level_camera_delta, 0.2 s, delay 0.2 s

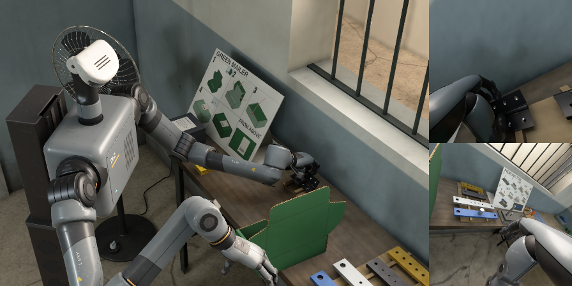R 72 1184 1011, 0 100 0, 98 0 -22, 96, tips 17 -13 122, 29 106 123, 6 107 125, -18 107 121. L 305 1386 1611, 17 98 12, -69 21 -70, 8, tips 18 -28 107, 25 -62 108, 6 -44 68, -13 -41 61. Base. Camera 1414, -1 61 80, 100 1 0

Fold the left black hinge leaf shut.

R501501500500500500500 L502501501514499480492t501488497i499510496m500500499r500499499 B500500500
